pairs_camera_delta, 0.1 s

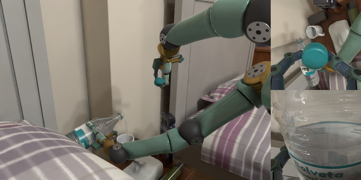R -175 158 804, -69 -30 66, 10 86 50, 77, tips 0 -30 99, 0 58 89. L 77 -26 680, -12 67 74, 38 72 -59, 24, tips 0 17 96, 0 -19 96. Camera 605, 0 -95 -32

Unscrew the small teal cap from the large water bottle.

R: position x=+0 y=-3 z=-1 rotation rx=-0.5 ry=-0.4 rz=+1.2 grip=-15 thumb thumb_x=+0 thumb_y=+35 thumb_z=-13 index index_x=+0 index_y=-77 index_z=-13 | L: position x=+0 y=+0 z=+0 grip=-14 thumb thumb_x=+0 thumb_y=-28 thumb_z=-16 index index_x=+0 index_y=+38 index_z=-29
